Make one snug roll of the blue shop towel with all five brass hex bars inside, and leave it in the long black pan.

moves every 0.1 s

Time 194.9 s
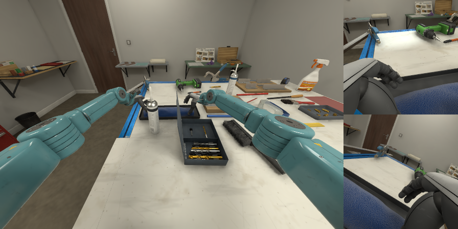C536 R524593402461590521486471595081t515497624i521593626m504593625e569553301 L464593399562578510520496402078t515500624i521407625m504407625e426554299 E500535

R511481497497500499500 L489481496501502503500
R515474495495500499500t500502500 L486475493501504505500
R519468493492500499500 L483468490502506507500
R520464491491500498500 L481464489502507508500
R520466491491500498500 L482466489502507507500e481479494
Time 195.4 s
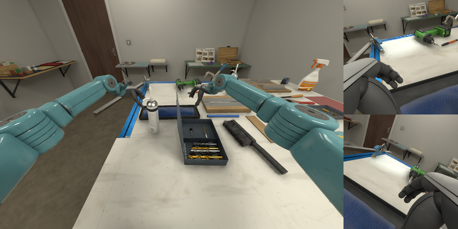C536 R533579399463592512485482597078t515500624i521593626m504593625e574544301 L456579395554584507512501401078t515500624i521407625m504406625e416547296 E500535

R517473494492500498500 L486473491502506506500
R511482496494500499500 L490481494501504504500
R504491498 L495491497501502502500
L498498499
L500500500
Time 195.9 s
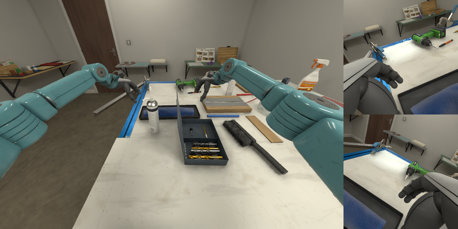C536 R538570397465593504486490598078t515500624i521593626m504593625e572538301 L451571391549587506506504400078t515500624i521407625m504406625e411542295 E500535

R500500500
hold
hold
hold
hold
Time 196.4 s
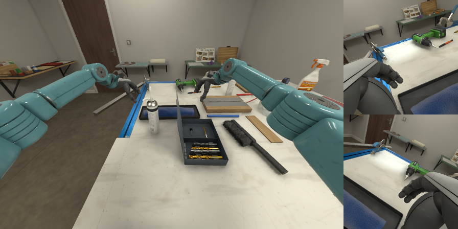C536 R538570397465594504485490598078t515500624i521593626m504593625e572538301 L451571391549587506506504400078t515500624i521407625m504406625e411542295 E500535

hold
hold
hold
hold
hold
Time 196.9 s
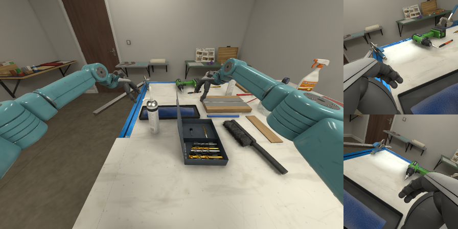C536 R538570397465594504486490598078t515500624i521593626m504593625e572538301 L451571391549587506506504400078t515500624i521407625m504406625e411542295 E500535

done
